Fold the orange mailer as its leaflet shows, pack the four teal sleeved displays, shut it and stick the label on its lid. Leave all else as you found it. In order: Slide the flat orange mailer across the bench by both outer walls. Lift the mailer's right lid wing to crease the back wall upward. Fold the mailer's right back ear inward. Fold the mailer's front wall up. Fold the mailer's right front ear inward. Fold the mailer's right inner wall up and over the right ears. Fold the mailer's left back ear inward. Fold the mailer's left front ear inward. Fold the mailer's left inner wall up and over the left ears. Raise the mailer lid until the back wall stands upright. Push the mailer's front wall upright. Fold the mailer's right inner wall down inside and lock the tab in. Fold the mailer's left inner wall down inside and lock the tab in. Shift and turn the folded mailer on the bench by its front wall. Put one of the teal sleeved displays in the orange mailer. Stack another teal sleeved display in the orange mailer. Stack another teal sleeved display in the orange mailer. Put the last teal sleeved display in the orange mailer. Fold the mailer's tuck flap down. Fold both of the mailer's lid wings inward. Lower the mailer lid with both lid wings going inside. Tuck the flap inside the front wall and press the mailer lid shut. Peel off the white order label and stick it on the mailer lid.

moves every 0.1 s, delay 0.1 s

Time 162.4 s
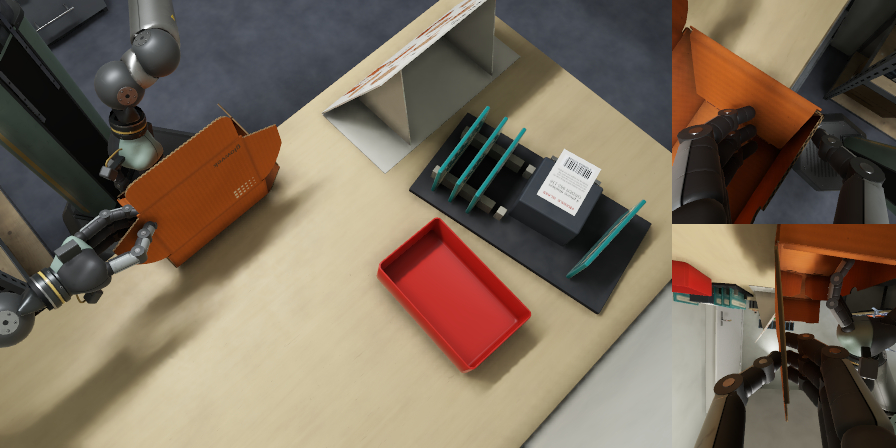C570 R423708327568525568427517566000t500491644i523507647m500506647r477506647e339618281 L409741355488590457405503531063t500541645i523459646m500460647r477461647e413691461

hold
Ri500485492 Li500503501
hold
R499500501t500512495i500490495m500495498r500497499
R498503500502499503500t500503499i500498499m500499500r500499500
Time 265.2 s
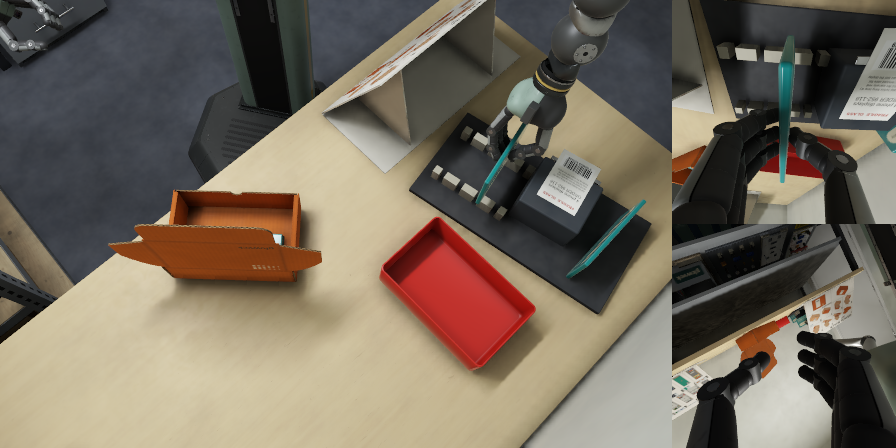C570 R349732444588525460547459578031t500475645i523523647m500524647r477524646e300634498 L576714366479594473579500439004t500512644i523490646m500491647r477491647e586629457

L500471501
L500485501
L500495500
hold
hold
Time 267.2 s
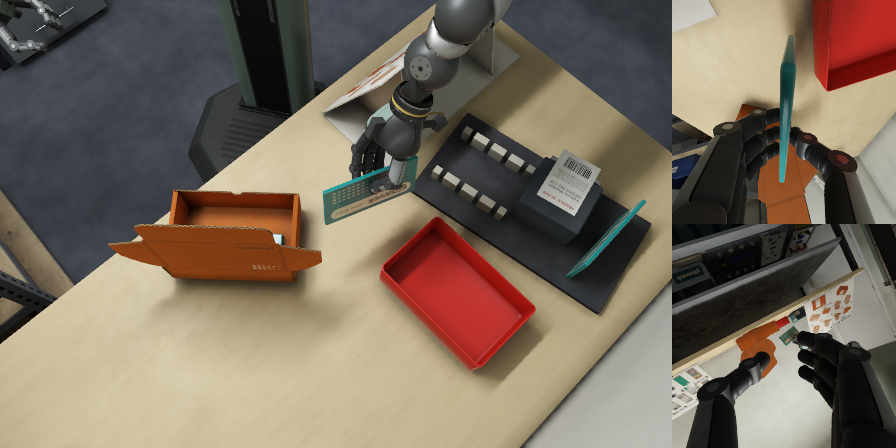C570 R349732444588525460547459578031t500475645i523523647m500524647r477524646e300634498 L506710346467587463533474409004t500512644i523490646m500491647r477491647e583628425

L452503494493510497500
L452504495493510496500e483500458
L451504495493510496500e479499456
L451503494493510496500
L451504495493510497500
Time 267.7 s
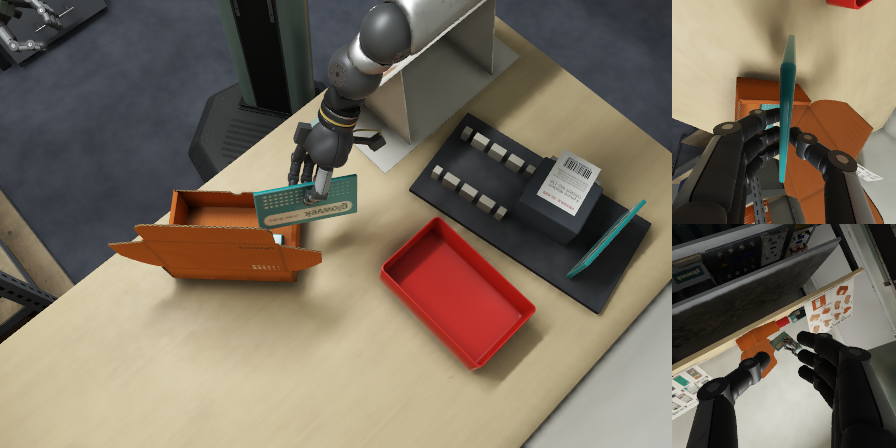C570 R349732444588525460547459578031t500475645i523523647m500524647r477524646e300634498 L479713343466584459513461409004t500512644i523490646m500491647r477491647e572628402

L451503495493510497500
L453504495493510496500
L456507492493509496500
L461512489494508497500e466507469
L475519484495505499500e475509480
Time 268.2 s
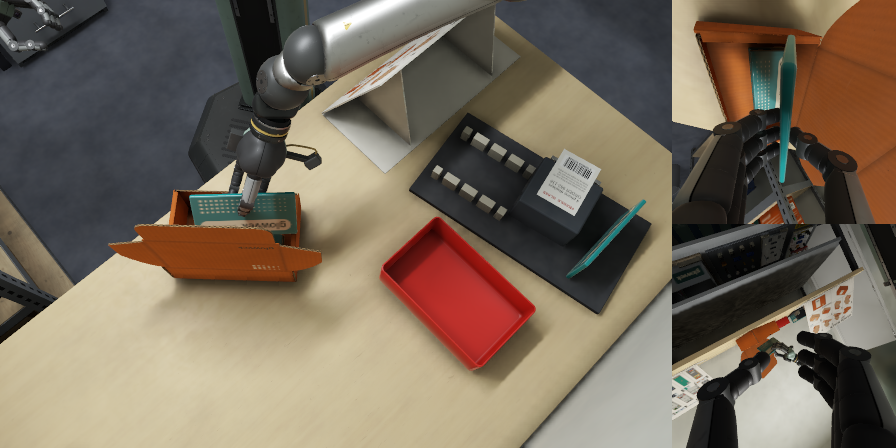C570 R349732444588525460547459578031t500475645i523523647m500524647r477524646e300634498 L456717340464582455497451413004t500512644i523490646m500491647r477491647e554631382

L488524481496502500500
L497526485
L500525490
L501523494
L501520497t500494498i500504498m500504498r500504498
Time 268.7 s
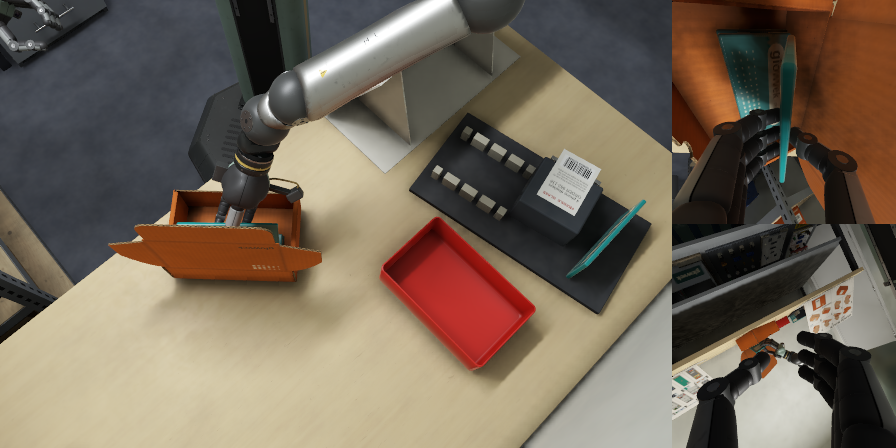C570 R349732444588525460547459578031t500475645i523523647m500524647r477524646e300634498 L452732332463580453495448415004t500512644i523490646m500491647r477491647e547638378

L501516498501498498500t500498499i500501499m500501499r500501499
L501513498504497495500t500501500i500499500m500499500r500499500
L499509499506497493500
L499507501507497492500
L499505501507497492500i500499500
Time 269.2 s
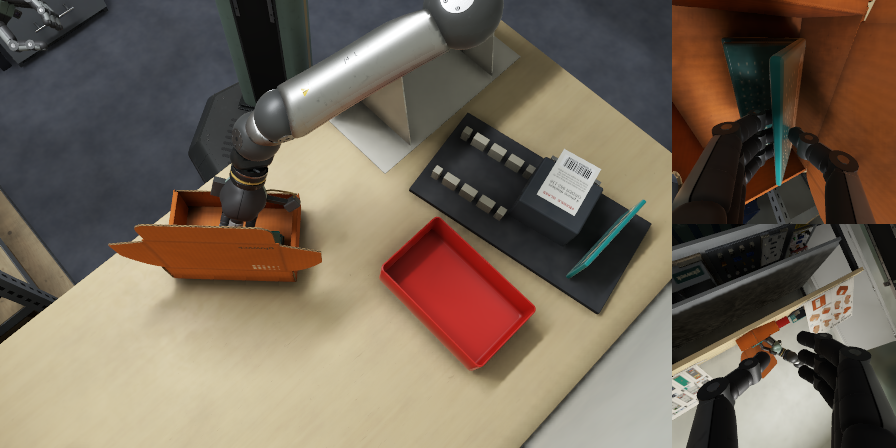C570 R349732444588525460547459578031t500475645i523523647m500524647r477524646e300634498 L451738332474587459494456410007t500514645i523489646m500489647r477488647e539640374

L500506501507497492500t500502500i500497500m500498500r500499500e473495486
L501506500508496492500t500507500i500494500m500492500r500494499
L501507500508496492500t500503500i500498500m500496499r500497499
L500507501507496492500t500506500i500496500m500494499r500495498
L499506503507496492500t500506500i500494500m500495500r500493499
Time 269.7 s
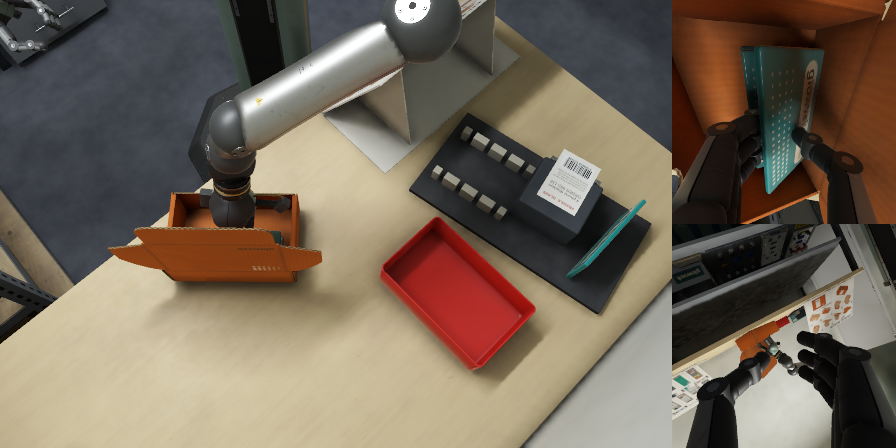C570 R349732444588525460547459578031t500475645i523523647m500524647r477524646e300634498 L451742332489594469494468405017t500518645i523485646m500484646r477483647e525639368

L500504505506497493500t500511500i500490500m500492500r500489499
L500503507505498494500t500515500i500487500m500490500r500486499
L501502505t500515500i500488500m500490500r500492500
L501500502i500493500m500494500r500498501
L501499501501500500500t500501500i500499500m500499500
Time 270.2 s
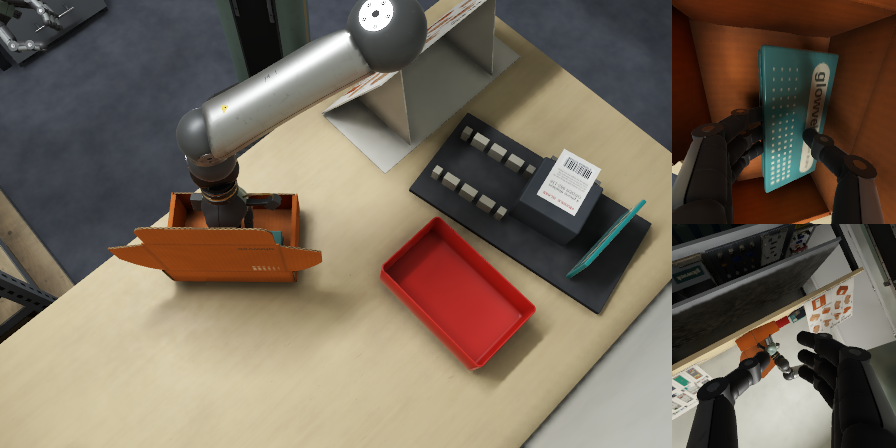C570 R349732444588525460547459578031t500475645i523523647m500524647r477524646e300634498 L451744334498597475495475403045t500534645i523470647m500471647r477470646e517639366

L501499501t500496500i500502500
hold
Lt500496500i500502500
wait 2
L502499501
hold
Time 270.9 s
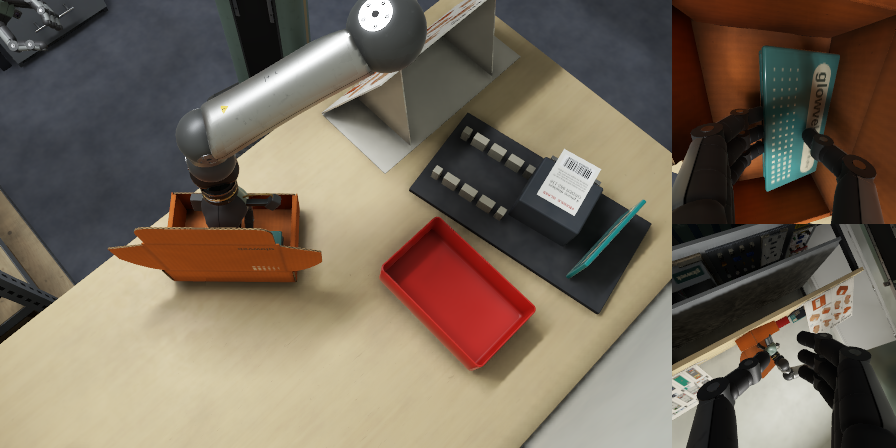C570 R349732444588525460547459578031t500475645i523523647m500524647r477524646e300634498 L451744334499597476495476403040t500530645i523471647m500472647r477472647e517639366

hold
hold
L501499505500499500500
L500496508500498500500t500499500i500502500m500502500r500502500
L500484507500498500500t500498500i500501500m500501500r500501500
L501469505t500495499i500503499m500503499r500503499
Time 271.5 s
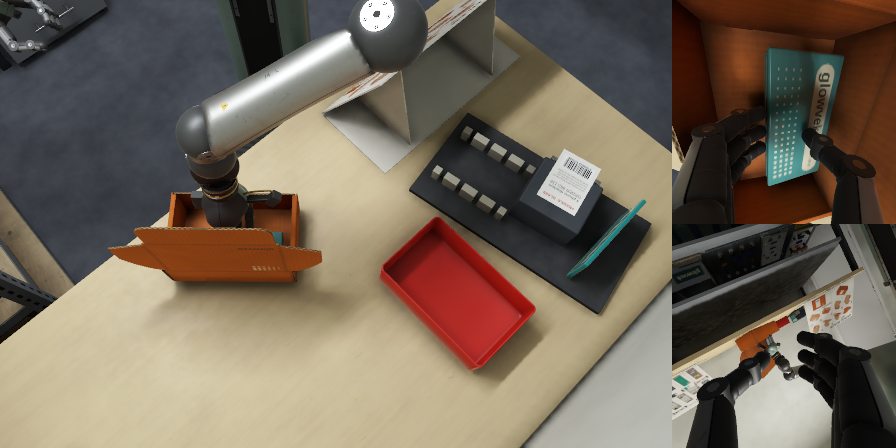C570 R349732444588525460547459578031t500475645i523523647m500524647r477524646e300634498 L451743336499597476497476403039t500530645i523472647m500473647r477473647e518638366

L501458504t500491498i500504499m500505499r500505499
L505455504500499500500t500498500i500503500m500503500r500503500
L523464504499497501500t500497501i500504501m500504501r500504501
L542477503499495502500t500498502i500503501m500504501r500503501e543485513
L556490502499493503500t500497501i500504500m500504500r500504500e552493521
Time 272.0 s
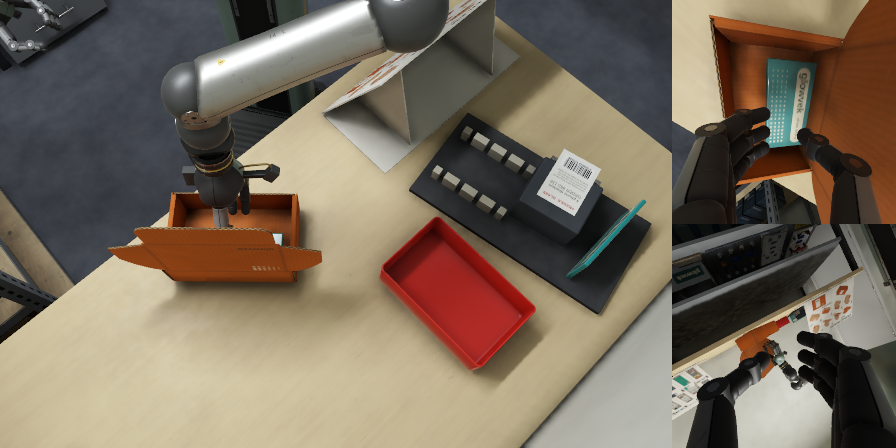C570 R349732444588525460547459578031t500475645i523523647m500524647r477524646e300634498 L458723338499597475500475403030t500525644i523477647m500477647r477477647e530628369

L561497502499492504500t500495500i500505500m500505500r500505500e555498528
L562501503499492504500t500497499i500502499m500502499r500502499e555500533
L562500502499492503500t500494498i500504499m500504499r500504499
L561500502499492503500t500499500i500501500m500501500r500501500
L560500502499492503500t500497499i500501500m500501500r500501500
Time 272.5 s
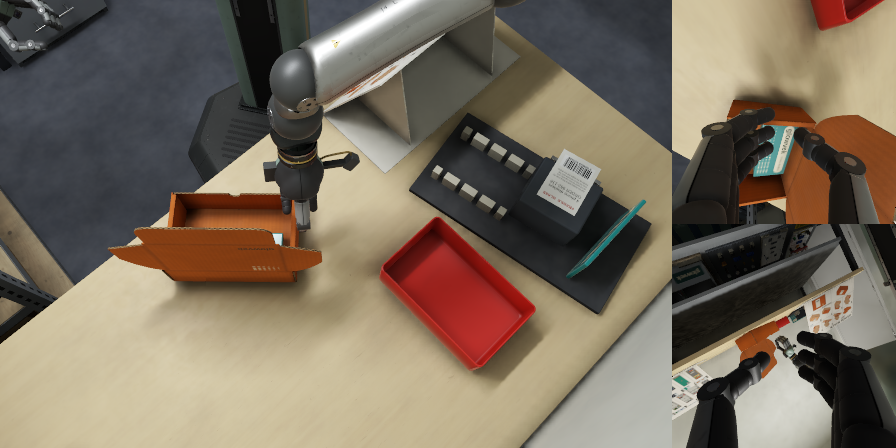C570 R349732444588525460547459578031t500475645i523523647m500524647r477524646e300634498 L490721337496596473516473405019t500519644i523482646m500482646r477482646e560628387

L562500502499492503500t500495499i500503500m500503500r500503500
L562500502499492503500t500501500i500499500m500499500r500499500
L562500501498492503500t500502501i500500501m500499500r500500501
L561500501498492503500
L561500502498492503500
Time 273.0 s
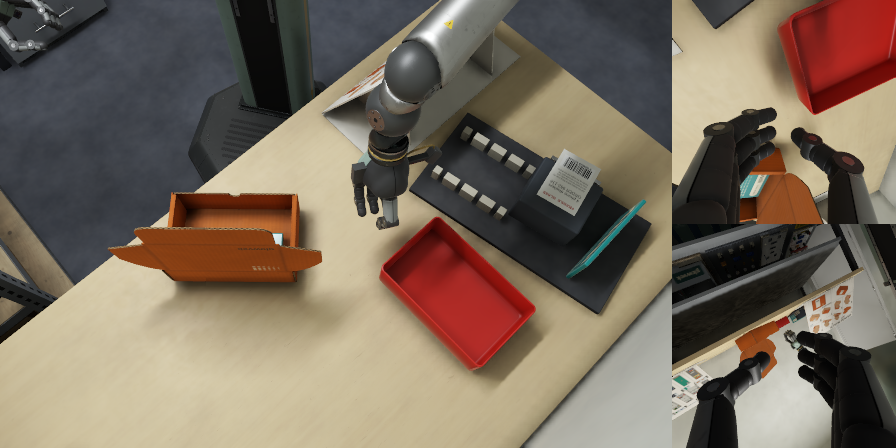C570 R349732444588525460547459578031t500475645i523523647m500524647r477524646e300634498 L524721337495595470532473409018t500518644i523482647m500483646r477482647e577629411

L561499503499493504500
L561498503499492503500
L561497502498492503500
L560498503498493503500
L560497503498493503500
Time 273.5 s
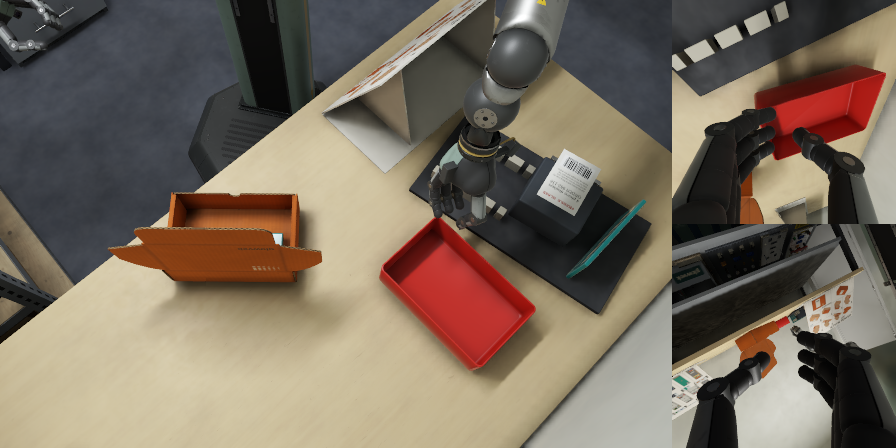C570 R349732444588525460547459578031t500475645i523523647m500524647r477524646e300634498 L557721336493594466547473416019t500519645i523482647m500482646r477482647e584628429

L561496503498492503500
L560497503498492503500e501502510
L560497503498492502500e501503505
L560496502498493502500e501501499
L560497503499493503500e498500492
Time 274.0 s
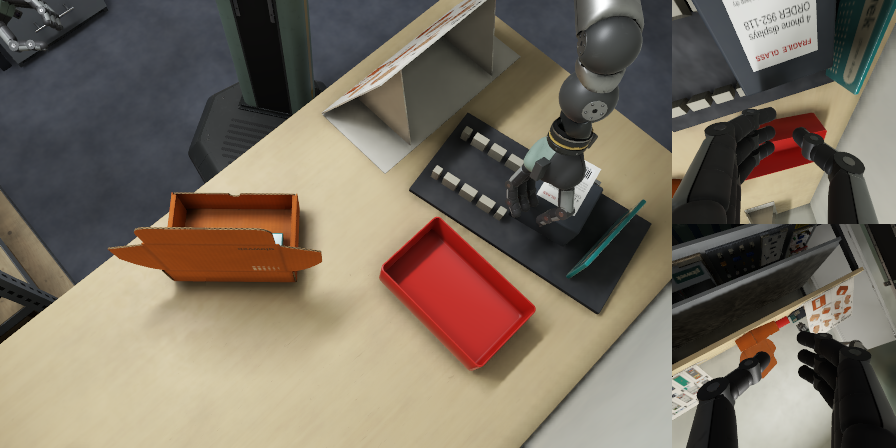C570 R349732444588525460547459578031t500475645i523523647m500524647r477524646e300634498 L590719336493592462560474424019t500519645i523482647m500482646r477482647e585628433

L560497503499492503500
L560496502498492502500
L559496503498492502500
L548496503499494502500
L534497502499496501500
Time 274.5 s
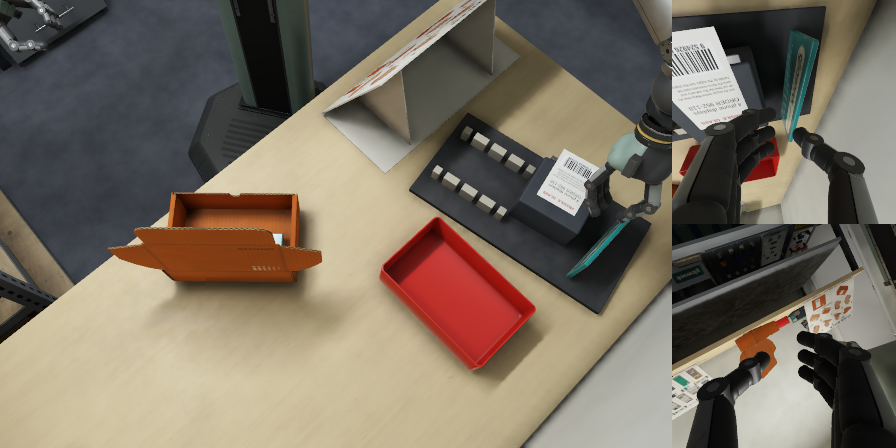C570 R349732444588525460547459578031t500475645i523523647m500524647r477524646e300634498 L622718337493591459571476434019t500519645i523482647m500482646r477482647e582629421

L518498501499497500500
hold
hold
L500498502
L500500501t500502500i500499499m500498500r500498499
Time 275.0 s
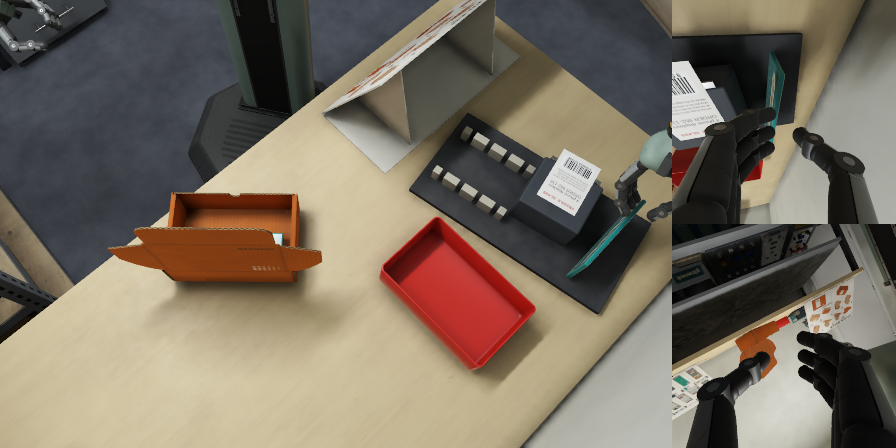C570 R349732444588525460547459578031t500475645i523523647m500524647r477524646e300634498 L629718336493591458573476436019t500519645i523482647m500482646r477482647e580630418

L498505499i500498499
L496511497
L495516496i500499500r500499500
L494519495
L495518496
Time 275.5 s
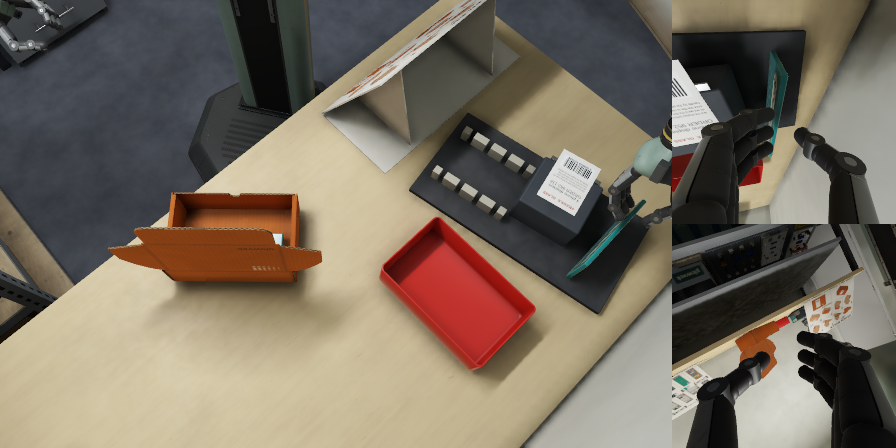C570 R349732444588525460547459578031t500475645i523523647m500524647r477524646e300634498 L627724335493591459573476436023t500521645i523481646m500480646r477481646e579632416

L495516497
L496512497
L497508498t500499500i500501500m500501500r500501500
L498504500t500495500i500504500m500504500r500504500
L499501501
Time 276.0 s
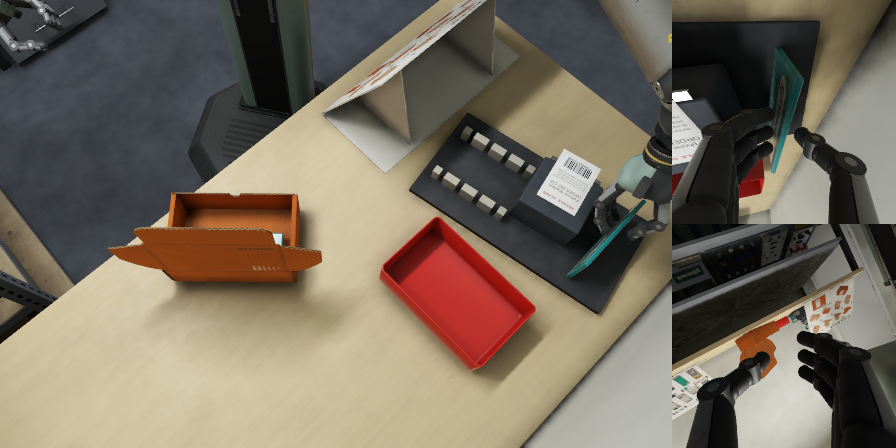C570 R349732444588525460547459578031t500475645i523523647m500524647r477524646e300634498 L625731333493591459573476436022t500521645i523481646m500481646r477481646e578635414

Lt500495500i500504500m500504500r500504500
L499500500t500495500i500504500m500504500r500504500
Lt500495500i500504500m500504500r500504500
L499500501t500495500i500504500m500504500r500504500
L500500501t500495500i500505500m500504500r500505500
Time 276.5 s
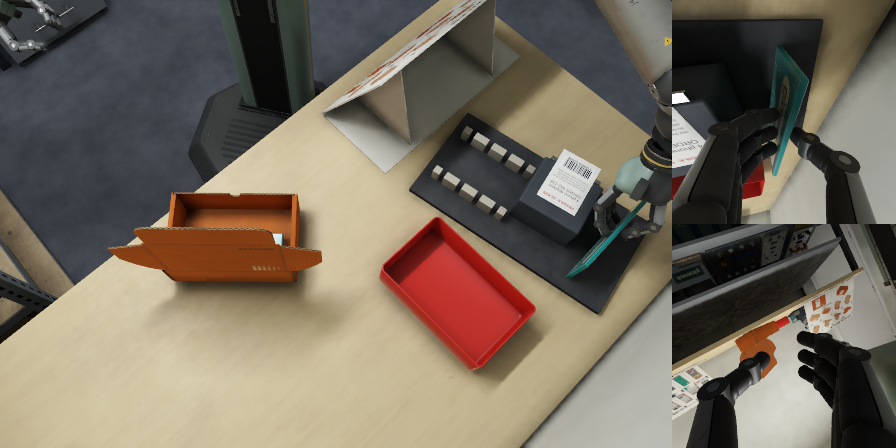C570 R349732444588525460547459578031t500475645i523523647m500524647r477524646e300634498 L625732333493591459573476436009t500514645i523487646m500487646r477487646e578635413

L500500501t500501500i500505500m500504500r500505500
L499501501t500498499i500501500m500501500r500501500
Lt500493497i500501499m500501499r500501499
Lt500488495i500502498m500502498r500502498
Lt500488495i500504498m500503498r500504498
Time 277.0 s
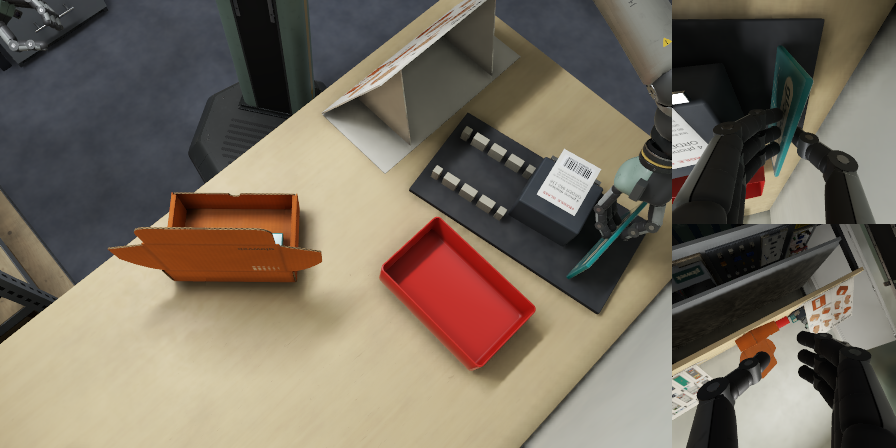C570 R349732444588525460547459578031t500475645i523523647m500524647r477524646e300634498 L625732333493591459573476436007t500513645i523489647m500489646r477489647e578635413

L499495502i500505498m500504498
L498487503m500505499r500505498
L497474504r500506498
L496464506t500492497i500506498
L494455506
